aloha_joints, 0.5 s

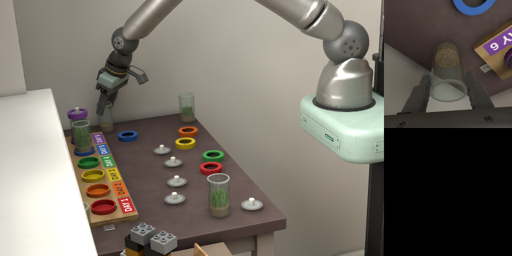R joints 16 49 -17 85 19 25 -4, 637 -330 73, 31 -24 -92, 61 79 0, 47. Torso joints 479. Camera 842 1422 659, -24 -90 -36, -96 28 -5
[0.281, 0.857, -0.305, 1.488, 0.339, 0.440, -0.064, 0.43, 0.479]

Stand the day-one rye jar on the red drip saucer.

[0.227, 0.760, -0.314, 1.560, 0.312, 0.463, -0.063, 0.40, 0.479]
